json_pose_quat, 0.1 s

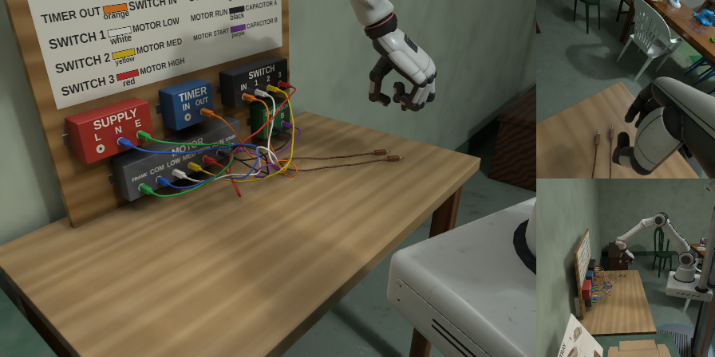R 633 -216 135, 27 2 -96, -65 -74 -20, 10, tips 24 44 155, 25 89 157, 9 62 105, -14 57 94, -30 55 85. Base. Camera -118 475 497, 79 -38 -48, -45 -89 -4
{"arm": {"position": [0.633, -0.216, 0.135], "rotation": [0.061, -0.923, 0.358, -0.124], "gripper": 0.010, "thumb": [0.024, 0.044, 0.155], "index": [0.025, 0.089, 0.157], "middle": [0.009, 0.062, 0.105], "ring": [-0.014, 0.057, 0.094], "little": [-0.030, 0.055, 0.085]}, "base": [0.000, 0.000, 0.000]}

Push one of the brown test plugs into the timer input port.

{"arm": {"position": [0.642, -0.211, 0.131], "rotation": [0.014, -0.899, 0.417, -0.136], "index": [0.024, 0.089, 0.157], "middle": [0.009, 0.062, 0.106], "little": [-0.029, 0.055, 0.085]}}
